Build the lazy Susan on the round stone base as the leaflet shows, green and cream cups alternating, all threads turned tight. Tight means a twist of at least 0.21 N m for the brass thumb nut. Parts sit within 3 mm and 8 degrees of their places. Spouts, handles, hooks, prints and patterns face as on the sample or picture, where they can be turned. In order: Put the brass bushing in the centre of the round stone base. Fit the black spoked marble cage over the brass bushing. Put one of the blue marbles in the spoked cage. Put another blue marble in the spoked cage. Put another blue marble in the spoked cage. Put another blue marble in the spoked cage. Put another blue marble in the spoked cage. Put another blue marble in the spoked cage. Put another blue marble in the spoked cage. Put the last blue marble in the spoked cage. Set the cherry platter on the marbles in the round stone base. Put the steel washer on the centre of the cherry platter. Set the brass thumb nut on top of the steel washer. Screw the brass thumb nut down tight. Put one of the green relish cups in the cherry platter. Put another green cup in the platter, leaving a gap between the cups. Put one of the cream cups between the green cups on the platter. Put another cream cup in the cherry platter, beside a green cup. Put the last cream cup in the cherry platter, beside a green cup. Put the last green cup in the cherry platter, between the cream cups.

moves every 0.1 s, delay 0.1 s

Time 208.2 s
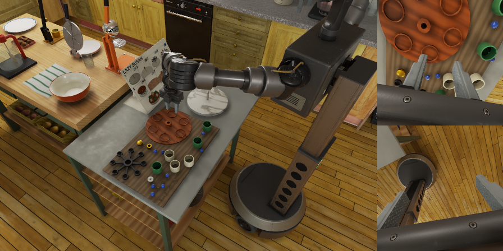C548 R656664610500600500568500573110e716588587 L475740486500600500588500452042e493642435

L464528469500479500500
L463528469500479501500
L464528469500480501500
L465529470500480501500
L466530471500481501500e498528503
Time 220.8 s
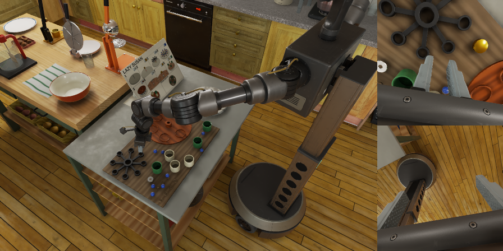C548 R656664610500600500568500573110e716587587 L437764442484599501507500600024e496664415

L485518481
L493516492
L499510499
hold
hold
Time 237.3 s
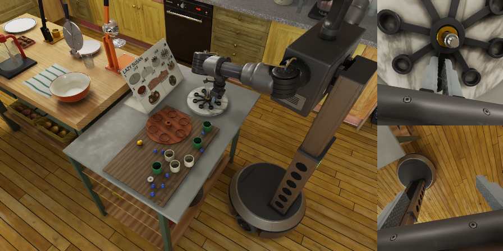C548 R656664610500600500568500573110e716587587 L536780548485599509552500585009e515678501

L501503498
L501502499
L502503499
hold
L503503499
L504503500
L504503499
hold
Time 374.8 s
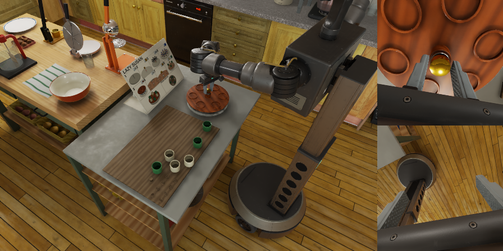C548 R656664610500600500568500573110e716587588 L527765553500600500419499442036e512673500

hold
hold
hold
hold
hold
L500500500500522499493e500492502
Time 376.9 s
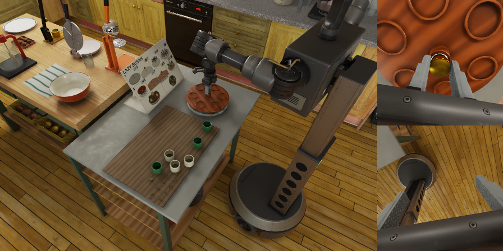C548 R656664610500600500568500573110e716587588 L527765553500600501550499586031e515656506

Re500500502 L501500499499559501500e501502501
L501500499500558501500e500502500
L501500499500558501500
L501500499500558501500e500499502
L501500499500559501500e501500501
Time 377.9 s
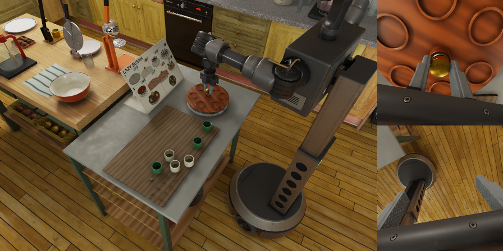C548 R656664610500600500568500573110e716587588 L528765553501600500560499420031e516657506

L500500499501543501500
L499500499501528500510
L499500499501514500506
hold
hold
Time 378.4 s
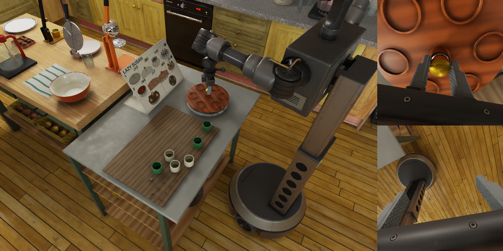C548 R656664610500600500568500573110e716588588 L528765553500600499510499400037e517655507

L500499500501496500500
L500499500500477500500
L500500500500457500500
L500501500500445501500
L500500500500442501500
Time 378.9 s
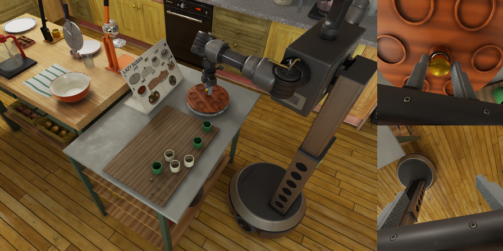C548 R656664610500600500568500573110e716588588 L528765553500600500545500410037e515657505

L500500500500441500500
L499500500500441500500
L500500500500442500500
L500500500500442500500
L500500500500442500500
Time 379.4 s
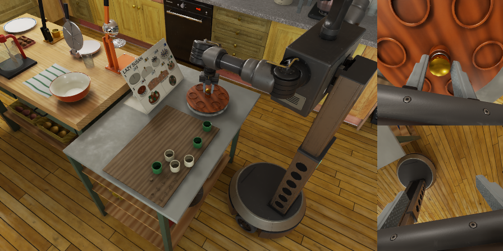C548 R656664610500600500568500573110e716588588 L528765553500600500599500488037e513665502

L500500500500441500500
L501500500500441500500
L500500500500442500500e499511496
L500500500500442500500e500506499
L500500500500441501500e500500499
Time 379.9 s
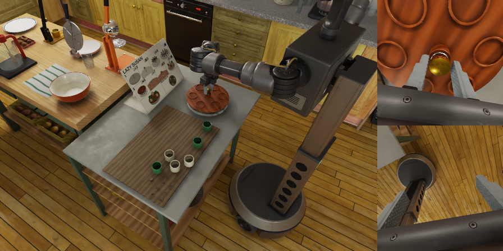C548 R656664610500600500568500573110e716588588 L528765553500600500565500576037e512672500

L500500500500441500500e500500500
L500500500500442500500e500500500
L500500500500442500500e500497500
L501500500500441500500
L500499500500441500500e500499500
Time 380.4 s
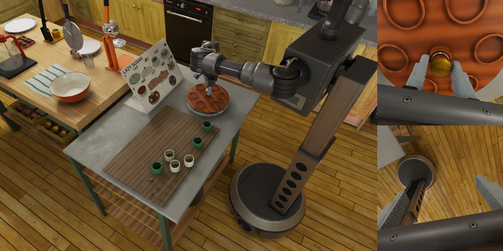C548 R656664610500600500568500573110e716588588 L528765553500600500473500596037e512672500

L500500499500441500500e500501500
L500500500500441500500e500497501
L500500500500442500500
L499499500500442500500e500499501
L500500499500441500500e500500500
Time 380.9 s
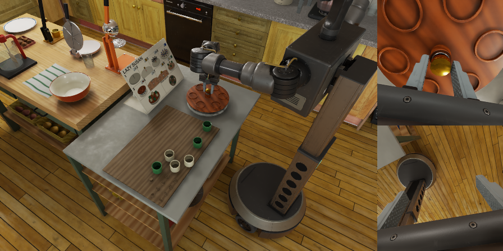C548 R656664610500600500568500573110e716588588 L528765553500600500405500531037e512672500

L500500499500441500500e500497501
L501500500500444500500
L500500500500457500500e500503499
L500500500500472500500
L499500499500487500500
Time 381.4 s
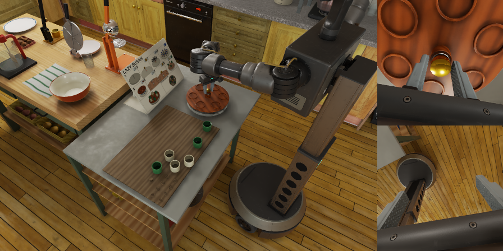C548 R656664610500600500568500573110e716588588 L528765553500600500415500448037e512673500

hold
hold
L501500500500500500488
hold
hold
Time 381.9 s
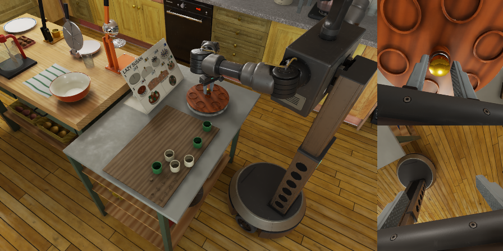C548 R656664610500600500568500573110e716588588 L528765553500600500419500441032e512673499

hold
hold
L500500500500500500493
L500500500500500500504
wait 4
L500500500500523500500
L500500500500547500500
L500500500500561500500e501485505
L500500500500561500500
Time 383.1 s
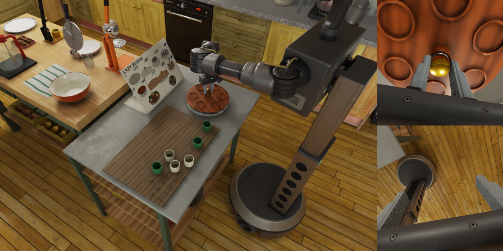C548 R656664610500600500568500573110e716588588 L528765553500600500406500467030e512672500

L501500500500562500500
L501500500500562500500
L501500500500562500500e503483506
L501500500500562500500
L501500500500563500500
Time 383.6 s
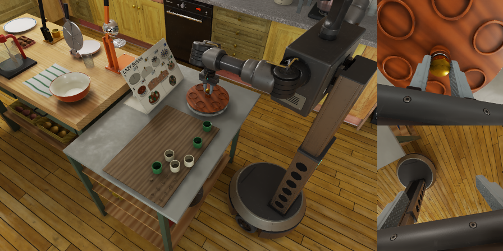C548 R656664610500600500568500573110e716588588 L527765553500600500423500564030e513665502

L501500500500561500500
L501500500500550500500e505485508
L501500500500537500500
L501500500500530500500
L501500500500529500500e502499501
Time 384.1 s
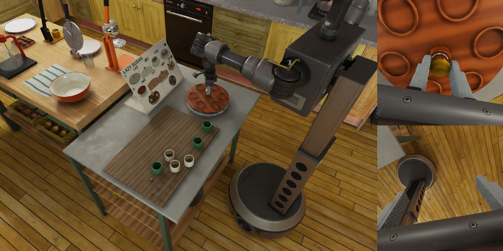C548 R656664610500600500568500573110e716588588 L527765553500600500502500600030e515657505

L501500499500529500500e499501500
L501500499500528500500
Re500500501 L501500499500528500500e500503500
L501500499500528500500
L501500499500528500500
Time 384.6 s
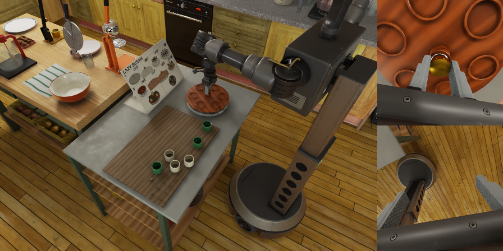C548 R656664610500600500568500573110e716587588 L527765553500600500548500588030e515657506

Re500501500 L501500499500528500500e500501500
Re499499497 L501500499500528500500e499505498
L501500499500528500500
L501500499500528501500
L501500499500528501500e500502500
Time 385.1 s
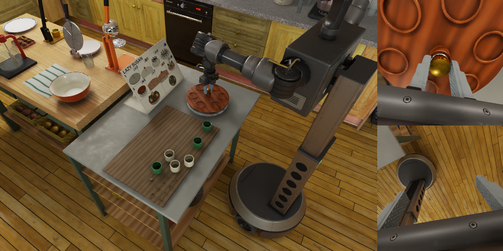C548 R656664610500600500568500573110e716587587 L527765553500600500583500556030e515657505

L501500499500528500500
L501500499500528500500
L501500499500529500500e500501500
L501500499500529500500
L501500499500528501500
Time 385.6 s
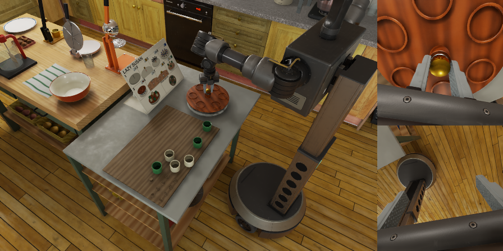C548 R656664610500600500568500573110e716587588 L528765553500600500599500511030e515657506

L501500499500528501500e500500501
L500500499500528500500e498503499
L500500499500528500500
L500500499500528501500e501498502
L500500499500528501500e499502500
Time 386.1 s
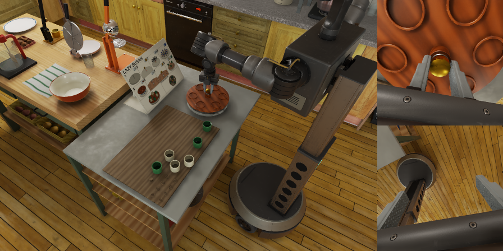C548 R656664610500600500568500573110e716587587 L528765553500600500593500464030e515657506

L500500499500528501500
L500500499500528500500
L500500499500529500500e499501500
L500500499500528501500
L500500499500528500500
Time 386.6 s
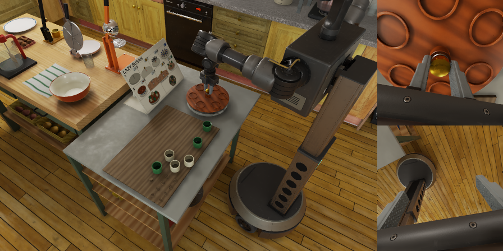C548 R656664610500600500568500573110e716587587 L528765553500600500566500425030e516657506

L500500499500528500500e499501500
L500500499500529500500
L500500499500527500500e499502499
L500500499500522500500
L500500499500515500500
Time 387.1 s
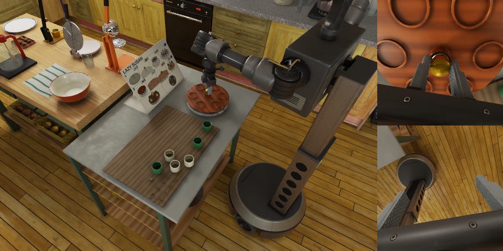C548 R656664610500600500568500573110e716587587 L528765553500600500524500403030e516657506

L500500499500508500500
hold
hold
L500500500500500500510
L500500500500500500506
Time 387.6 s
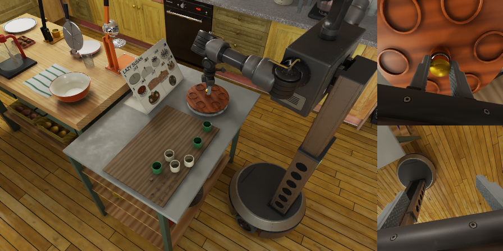C548 R656664610500600500568500573110e716587587 L528765553500600500510500400030e516656506

hold
hold
L500500500500496500500
L500500500500479500500
L499500500500459500500
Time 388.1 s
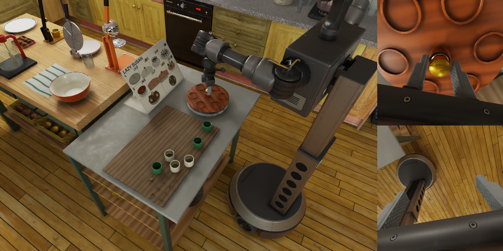C548 R656664610500600500568500573110e716587587 L528765553500600500514500401036e516657506

L499499499500447500500
L500500499500444500500
L500500500500444501500
L501501500500444501500
L500500500500444500500
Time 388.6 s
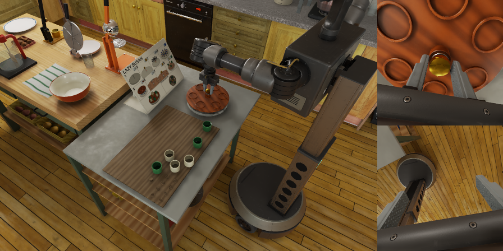C548 R656664610500600500568500573110e716587587 L528765553500600500585500447036e513663503

L500500499500444500500
L499499500500444500500
L500500500500444500500
L500500500500444500500
L500500499500444500500e499510496
